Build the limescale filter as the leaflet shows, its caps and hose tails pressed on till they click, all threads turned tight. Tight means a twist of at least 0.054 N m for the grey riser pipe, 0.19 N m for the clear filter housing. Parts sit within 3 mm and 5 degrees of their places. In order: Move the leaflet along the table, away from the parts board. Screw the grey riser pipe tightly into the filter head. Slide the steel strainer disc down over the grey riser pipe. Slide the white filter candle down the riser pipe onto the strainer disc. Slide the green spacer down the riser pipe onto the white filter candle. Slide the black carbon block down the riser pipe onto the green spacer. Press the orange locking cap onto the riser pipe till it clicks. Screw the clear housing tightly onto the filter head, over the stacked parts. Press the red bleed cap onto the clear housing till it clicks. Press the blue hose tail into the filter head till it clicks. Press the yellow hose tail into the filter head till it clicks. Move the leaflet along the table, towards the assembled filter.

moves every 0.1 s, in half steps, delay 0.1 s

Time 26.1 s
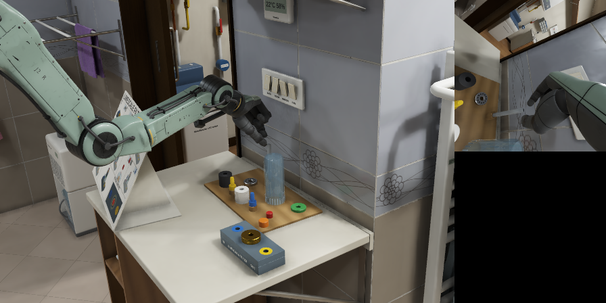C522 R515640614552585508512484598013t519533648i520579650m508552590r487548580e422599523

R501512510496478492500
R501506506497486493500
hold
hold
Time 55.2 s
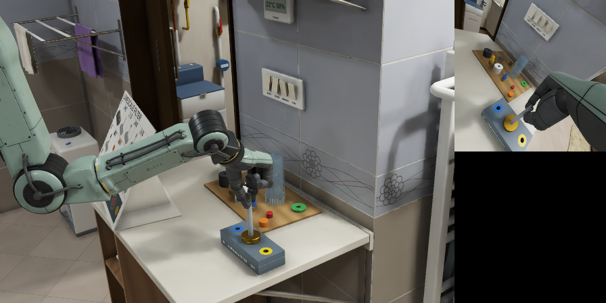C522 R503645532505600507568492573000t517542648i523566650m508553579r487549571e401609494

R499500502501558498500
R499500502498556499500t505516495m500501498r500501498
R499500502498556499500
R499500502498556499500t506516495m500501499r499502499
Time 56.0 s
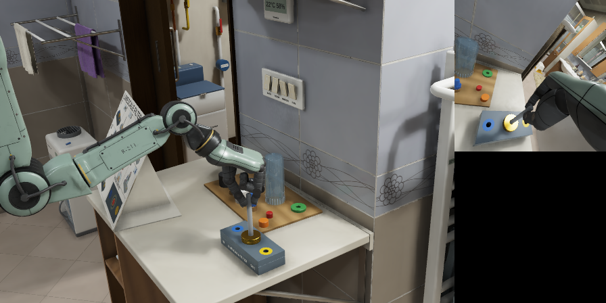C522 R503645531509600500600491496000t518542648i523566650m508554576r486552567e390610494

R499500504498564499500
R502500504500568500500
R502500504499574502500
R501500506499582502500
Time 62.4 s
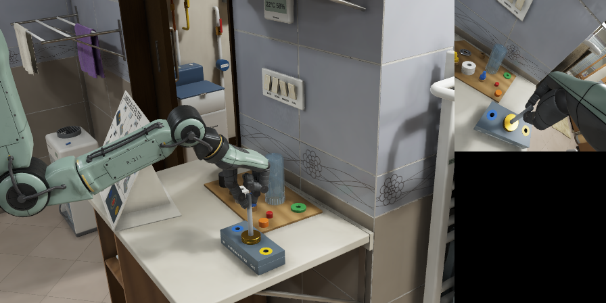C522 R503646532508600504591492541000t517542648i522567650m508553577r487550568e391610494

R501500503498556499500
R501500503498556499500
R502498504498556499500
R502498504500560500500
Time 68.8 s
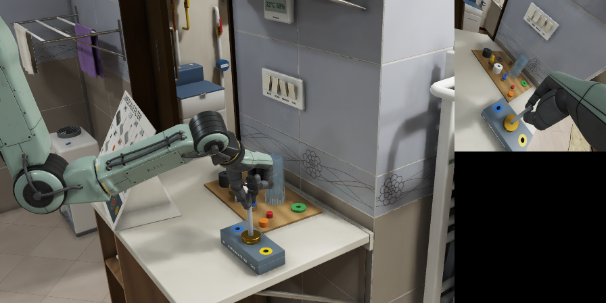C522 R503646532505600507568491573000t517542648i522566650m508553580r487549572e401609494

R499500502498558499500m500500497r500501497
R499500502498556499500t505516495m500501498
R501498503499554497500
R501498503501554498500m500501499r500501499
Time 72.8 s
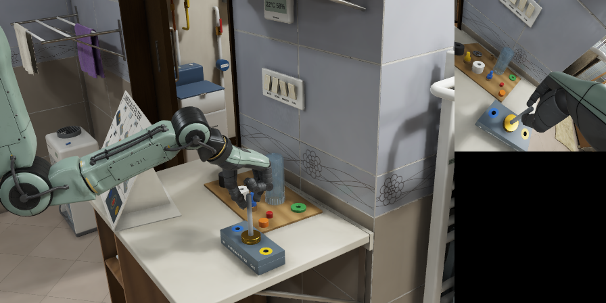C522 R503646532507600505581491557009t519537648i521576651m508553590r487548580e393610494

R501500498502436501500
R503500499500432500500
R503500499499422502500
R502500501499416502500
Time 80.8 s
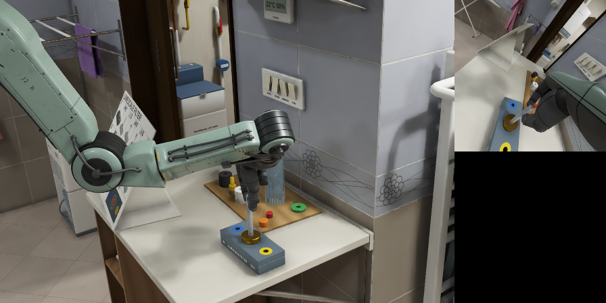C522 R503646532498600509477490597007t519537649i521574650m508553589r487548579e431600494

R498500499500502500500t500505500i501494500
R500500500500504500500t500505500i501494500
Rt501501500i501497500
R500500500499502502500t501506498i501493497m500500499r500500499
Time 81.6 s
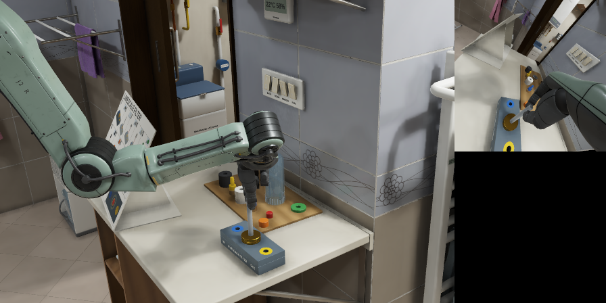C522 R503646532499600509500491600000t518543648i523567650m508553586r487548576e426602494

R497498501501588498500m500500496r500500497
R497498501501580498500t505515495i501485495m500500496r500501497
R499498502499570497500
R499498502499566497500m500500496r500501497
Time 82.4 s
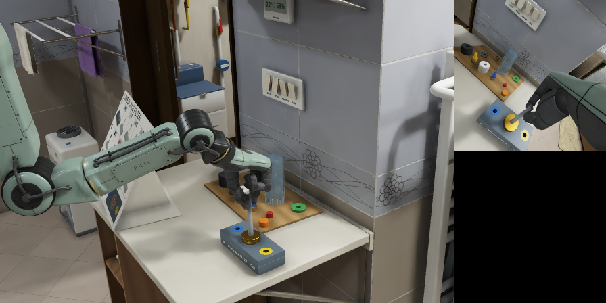C522 R503646532507600506579491560000t516543648i522567650m508553577r487550569e395610494

R501498503498524499500t507516495m500500499r500501499
R499498502498546499500t508521493i503483493
R499498502500554500500t507522492i503482492
R501498503501546498500
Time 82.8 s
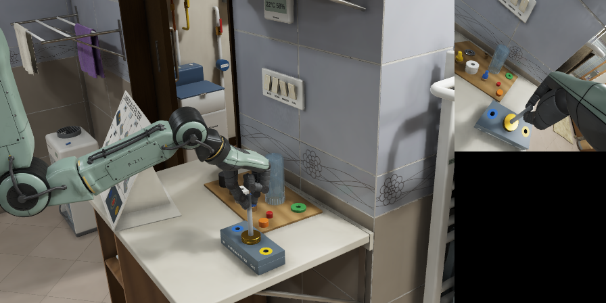C522 R503646531508600504591491541000t517543648i522566650m508554576r487551567e392610494

R501498503499526497500t508522492
hold
hold
R501498503500522500500
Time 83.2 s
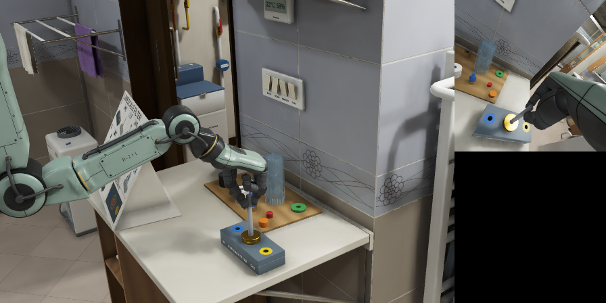C522 R503646531509600502596491525000t517543648i522566650m508554576r487551567e389610493

R501498503500546500500t509526490i504478491
R501498503500556500500t509527490i504477490
R501498503500546500500
R502496504498526499500t510527490
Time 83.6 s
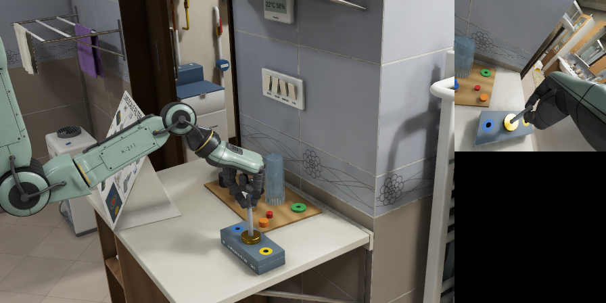C522 R502646531509600500599491494000t517544648i526566650m508554576r487551567e390610494

Ri500475489
R503498507i499475488
Rt511526490i501476489
Rt508517495i503485495
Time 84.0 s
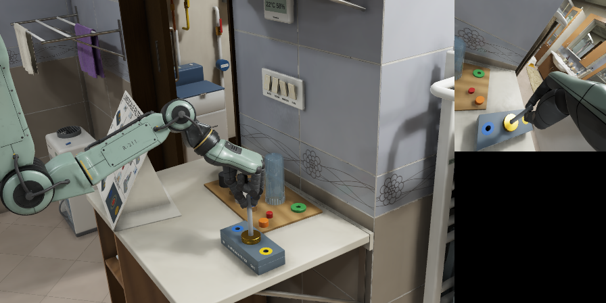C522 R503646531509600498599491487000t516543648i522566650m508554576r487551567e391610495

Rt502503499i502497499
Rt501500500i502500500
Rt501500500i501501500
Rt501500500
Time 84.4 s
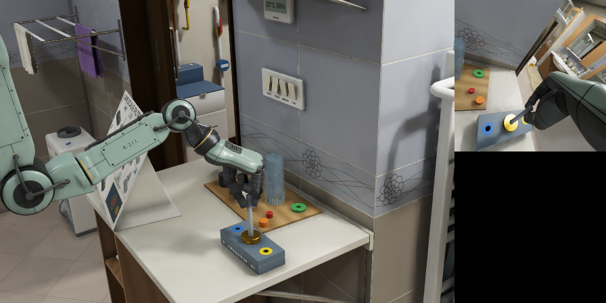C522 R503646531509600498599491487000t515541649i524567650m508554576r487551567e391610495

Ri501501500
Rt502497499i500504499
Rt504495500i499507500m500499506r500498505
Rt505494500i497507500m500498509r500499506
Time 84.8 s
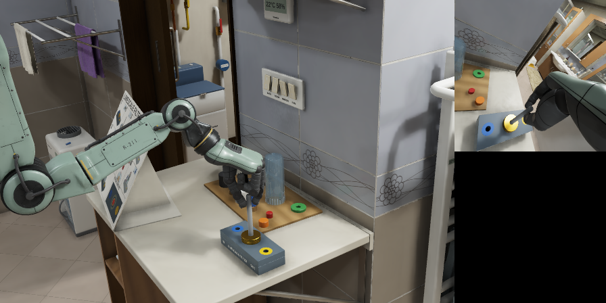C522 R503646532509600498599491487004t516539648i524570650m508554576r487551567e391610495

Rt503497500m500498509r500499508
Rt501500500m500500507r500499507
R500500500500498500500
R500500500502496501500r500499503
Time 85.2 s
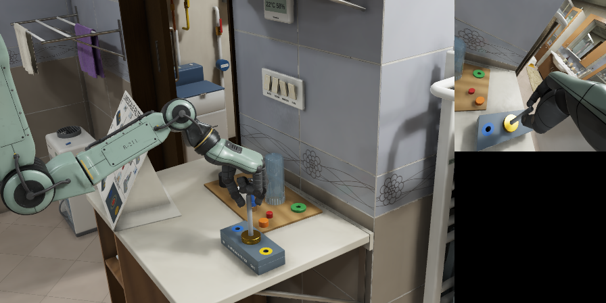C522 R503646532509600498599491487009t519535648i521576650m508552587r487549577e392610495

Rt500501500m499500502
R500500500500490500500r500500501
R500500500500468500500r500500501
R501500498500452500500
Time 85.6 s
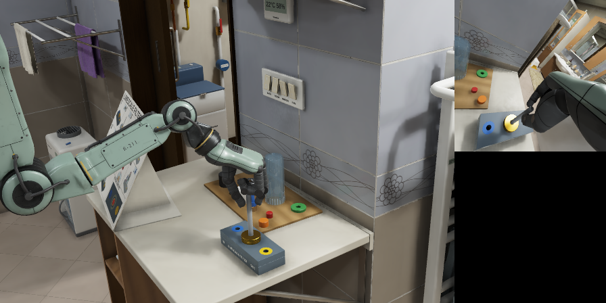C522 R503646532509600499600491495008t520536648i521576650m508552589r487549579e391610495

R501498498501446498500
R500498500501446498500
R500500500500446500500
R502500501500446500500
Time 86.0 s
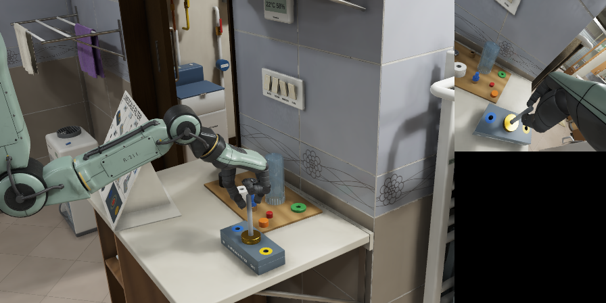C522 R503646532509600503595491530008t520536648i521576650m508552589r487548580e390610493

R503498499500452500500
R501500498502472501500
R500500500502490501500
hold
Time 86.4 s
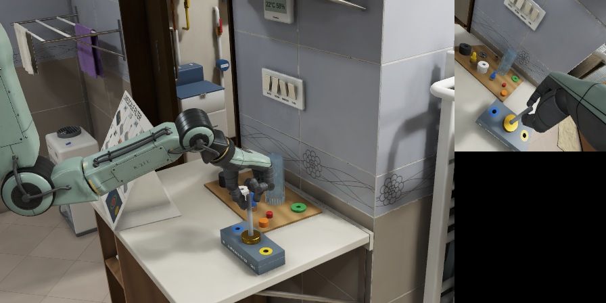C522 R503646532507600506580491560008t519536648i521576650m508552589r487548580e394610494

hold
hold
hold
R498500499
hold
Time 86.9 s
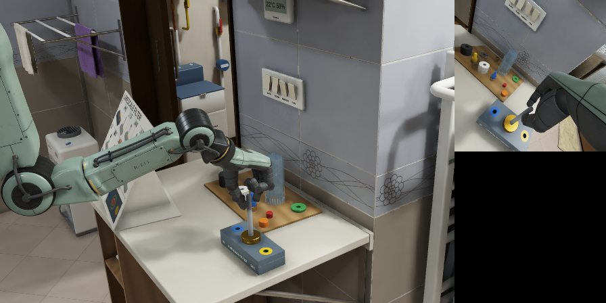C522 R503646532507600506580491560008t519536648i521576650m508552589r487548580e395610494

hold
hold
R500500500500502500500t500501500i500498500
Rt500504500i500495500
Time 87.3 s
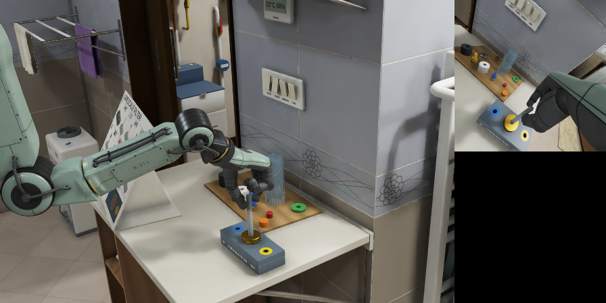C522 R503646532507600506580491560008t520536648i521576650m508552589r487548580e394610494

R500500500500502500500t500504500
R500500500500504500500t500504500i500495500
Rt500501500i501495500
R500500500500502500500t500499500i501495500
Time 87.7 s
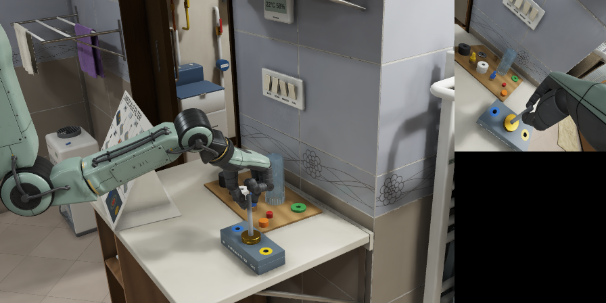C522 R503646532507600506581491558003t520540649i521571650m508552589r487548580e394610494

R502500501500504500500
R500500500500506500500t501510497i501491497m500500499r500500499
R497500501500524500500t502521494i503483493m501500496r500500496
R497500501500544500500t503528490i504476489
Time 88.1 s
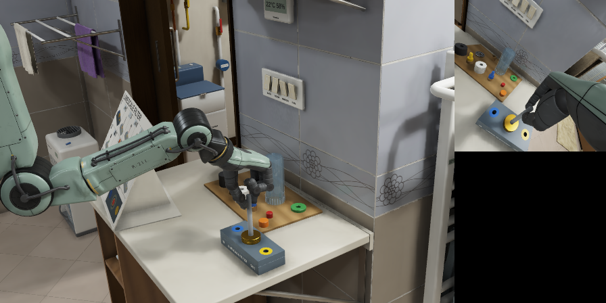C522 R503646532507600505583491555001t520539648i522567650m507552589r487549580e394610494

R497500501498552499500m500500496r500500496
R499500502498554499500i503475489m500500496r500500497
R501500503500554500500m500500496r500500497
R502498501500554500500t506525491m500500496r500500497
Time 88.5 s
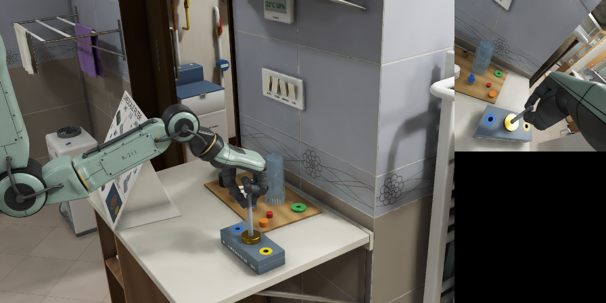C522 R502646532509600502598491517000t517543648i524566650m508552583r487549574e389610493

R500498500498552499500t509525491m500500496r500501497
R500498500498536499500
Rt512526490i503477489m500501497r500501497
R499498497500504500500
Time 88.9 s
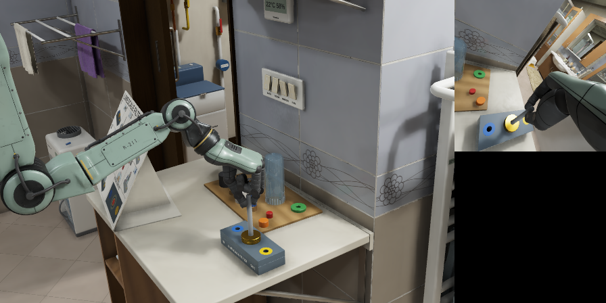C522 R503646532509600499599491486000t513543648i524565650m508552579r487550571e391610495

hold
Rt514526490i504478490m500501498r500501498
hold
R498498499499522502500
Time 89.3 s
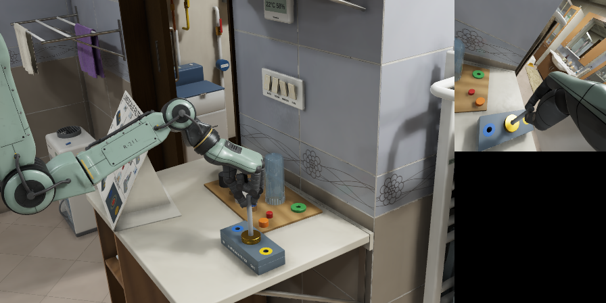C522 R503646532509600499598491485000t514543648i524565650m508554576r487550568e392610495

R500498500500550500500
R501498503500558500500t513526490i501477489r500501500
R501498503500536500500t514522492i500480491
Rt516520494i500483493
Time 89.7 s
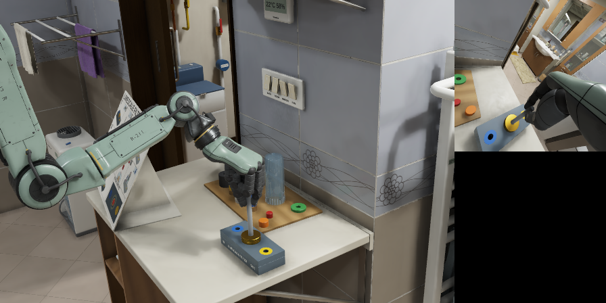C522 R503646532508600496589491455000t513543647i523565650m508554575r487551567e396610499

R498498499499502502500t516517495i501487495
Rt517520493i501484493
Rt518523491i503482492
R500498500500508500500t518527489i503478490
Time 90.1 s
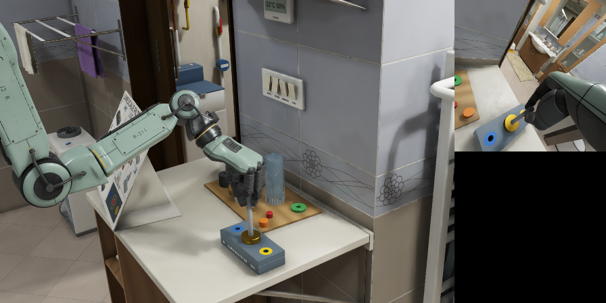C522 R503646532508600495588491453000t514543648i523565650m508554575r487552567e398609500

R500498500500540500500i503478490
R501500503500570500500i501477489
R504498505500568500500t517526490i500475488
R501498503499536502500t519526490i503478490
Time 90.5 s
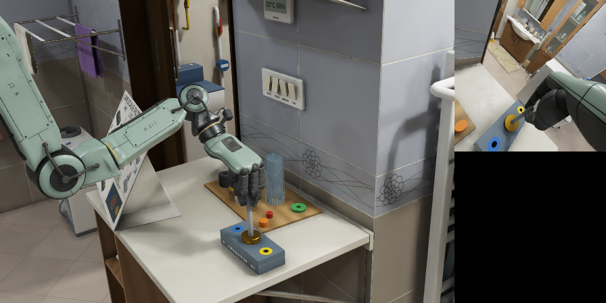C522 R502646532506600493567491426000t514544647i523565650m508554575r487552567e404608505

R501498503500510500500i504479491
hold
hold
Rt511515496i502488496
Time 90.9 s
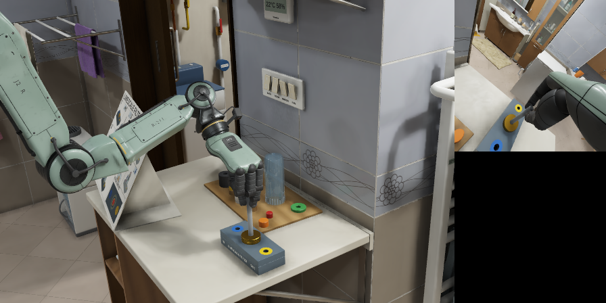C522 R502646531506600493559491420000t514544647i523565650m508554575r487552567e408606508

Rt500501500i499499500
R502498504t500499500i499500500
Ri499500499
Rt502499500i500500499
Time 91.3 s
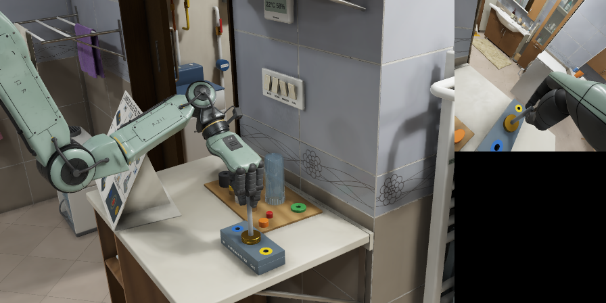C522 R502646532506600493559491420000t512542648i522567650m508554575r487552567e409606509

Rt502499500i500500499
Rt502496500i500503500
Rt504492500i499509499m500499506r500498505
Rt505492501i499512500m500499505r500499506
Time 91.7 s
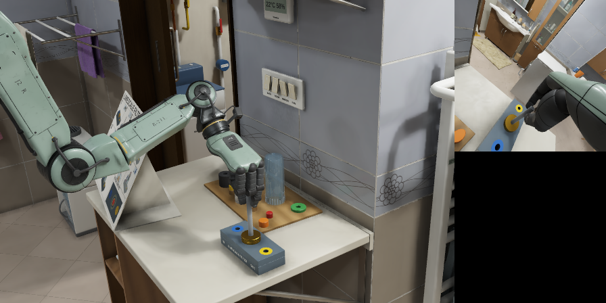C522 R503646532506600493560491420004t514539648i522570650m508554576r487552567e409606509

Rt504496501i499508500m500499509r500499506
Ri499503501m500500505r500499507
Rm500501505
R500496500500484500500t501500500m500500503r500499505
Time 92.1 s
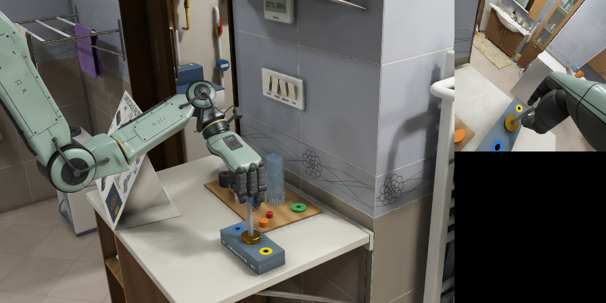C522 R503646532505600493560491420014t518533649i520580650m508553584r487549576e409606509

R498490499500452500500t501500500m500500503
R497484498500430500500m500500502
R498482496500426500500m500500502
R499482497501430498500m500500502
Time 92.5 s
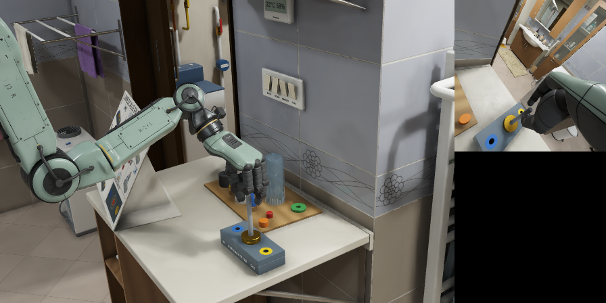C522 R502644532507600494581491442014t519533649i520579650m508553588r487549580e401609503

R500484500501432498500
R500486500501436498500
R500486500501440498500
R501484498501442498500
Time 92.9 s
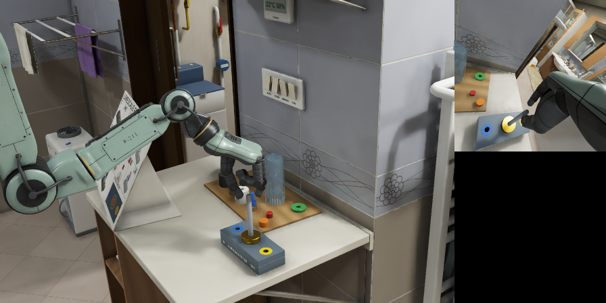C522 R502640532509600499599491495013t519533649i520579650m508553589r487549580e393610495

R499486497500442500500
R499486497502442501500
R501486498502442501500
R503490499500454500500
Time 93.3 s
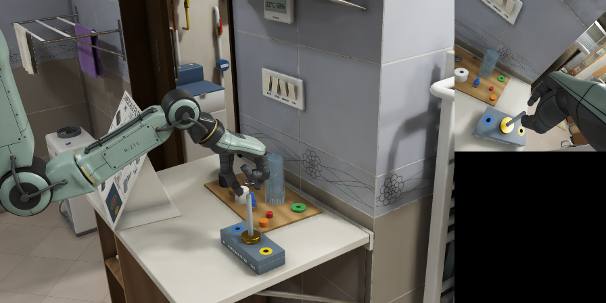C522 R502637532508600503592491538013t519533649i520579650m508553589r487549580e392610494

R503496499500478500500
hold
R497500501
hold
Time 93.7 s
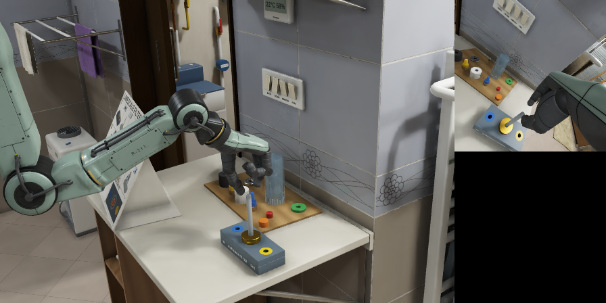C522 R503636532508600504585491552013t519533649i520579650m508553589r487549580e395610494

hold
Re504508501
R500498500e509520501
Re512528503
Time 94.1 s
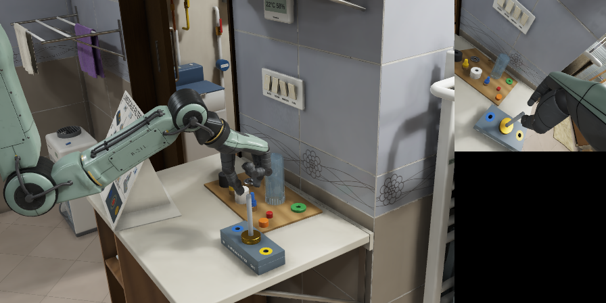C522 R502636532508600504585491552013t519533649i520579650m508553589r487549580e395610494

R500498500e515530503
Re515532503
Re517532504
Re515528503
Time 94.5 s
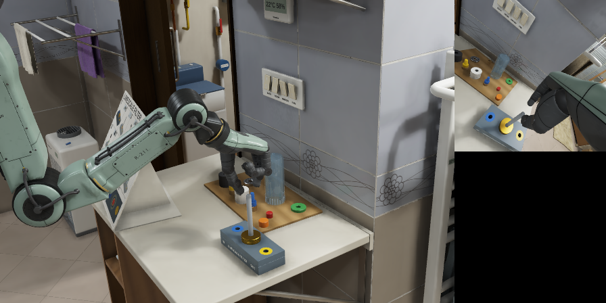C522 R502636532508600504585491552013t519533649i520579650m508553589r487549580e398617495

R500502500e511520502
Re506512502
hold
hold
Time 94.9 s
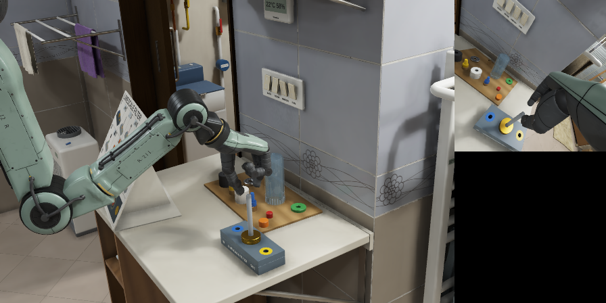C522 R502636532508600504585491552013t519533649i520579650m508553589r487549580e400622495

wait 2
Rt500499500i500501500
Rt500491502i499512502
Rt500475503i499528502
Rt500462500i499539499
Rt500464497i500532496
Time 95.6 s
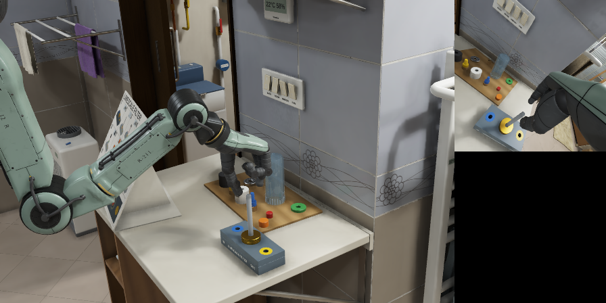C522 R502636532508600504585491552030t519523651i519593652m508553589r487549580e400622495

hold
hold
hold
hold
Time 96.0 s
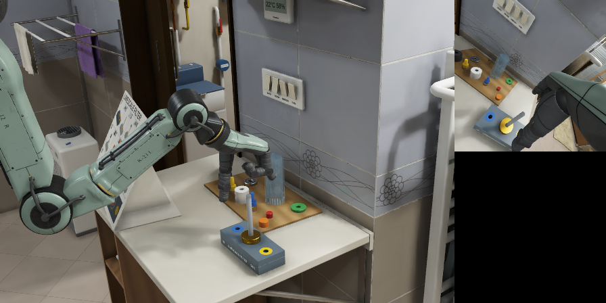C522 R502636532508600504585491552080t519489648i519623649m508553589r487549580e400622495

hold
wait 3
R503504528500492500500t500505501i500499500
R505508558498486499500t500508501i500496501
R505512583497482498500t500510501i500493501
